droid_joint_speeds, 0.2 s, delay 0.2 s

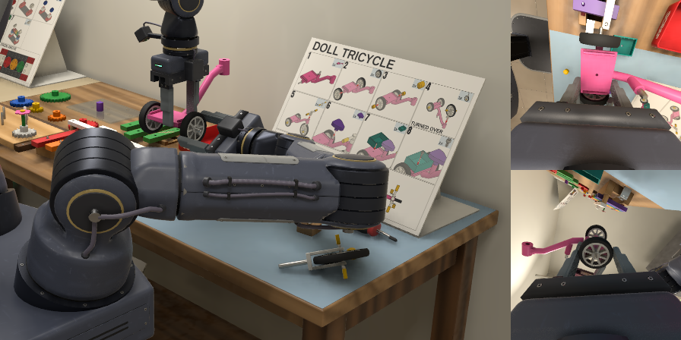R joints 37 82 62 91 9 42 44, 487 62 137, -9 100 1, -88 -7 -47, 63. L joints -37 36 -26 90 -5 63 112, 483 103 155, 0 0 -100, 100 9 0, 55. Torso joints 473. Base. Camera -520 -1000 618, 69 63 -36, 68 -73 3

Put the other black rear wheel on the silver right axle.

[0.00, 0.00, 0.00, 0.00, 0.00, 0.00, 0.00, 0.29, 0.00, 0.00, 0.00, 0.00, 0.00, 0.00, 0.00, 0.60, 0.000, 0.000, 0.000, 0.00]
